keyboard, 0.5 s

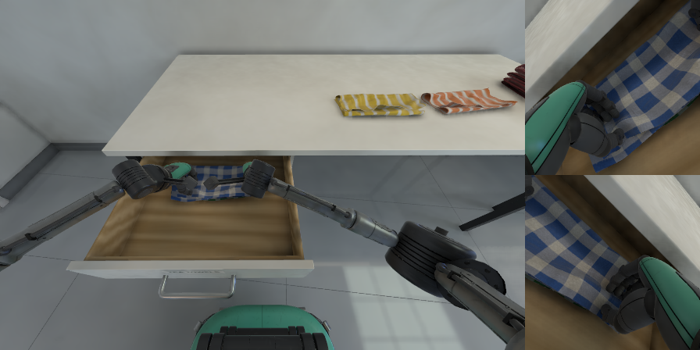R -36 477 322, 0 100 3, -12 -3 99, 21, tips 16 32 122, 21 66 124, 4 69 124, -12 66 122, -27 69 109. L -234 478 319, 0 100 2, -10 2 -99, 18, tips 16 -33 123, 21 -65 125, 5 -67 125, -12 -63 121, -28 -66 110. Base. Head 0 35. Camera 1152, 0 79 62, 100 0 0

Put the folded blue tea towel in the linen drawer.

R> d2 r39 s6 z9 thumb -1 -8 1 index 0 5 1 middle 0 2 1 ring 0 5 0 little 0 5 0 L> r38 s5 z12 thumb 0 7 0 index 0 -6 0 middle -1 -4 1 ring 0 -9 0 little 1 -8 0
